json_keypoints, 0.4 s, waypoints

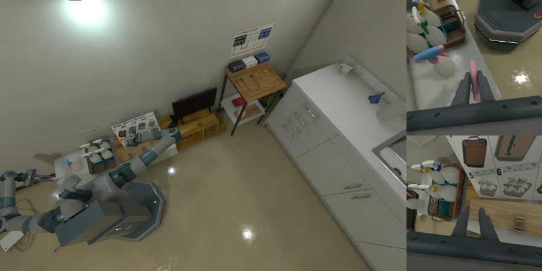R 461 -308 173, 42 47 -78, -17 -80 -57, 24. L 571 367 186, -25 -49 -84, -89 46 0, 19. Base. Camera -426 -447 1708, 32 -30 -90, -61 -79 4
{"right": {"points": [411.2, -364.5, 266.6, 464.9, -290.4, 185.8, 457.3, -325.8, 160.5]}, "left": {"points": [601.1, 425.0, 286.7, 553.5, 375.5, 186.3, 588.2, 357.6, 186.3]}, "base": [0.0, 0.0, 0.000]}

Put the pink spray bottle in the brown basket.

{"right": {"points": [411.0, -364.7, 266.7, 464.7, -290.6, 186.0, 457.1, -325.9, 160.6]}, "left": {"points": [569.8, 364.4, 345.8, 533.5, 308.5, 245.5, 551.7, 300.2, 245.6]}}
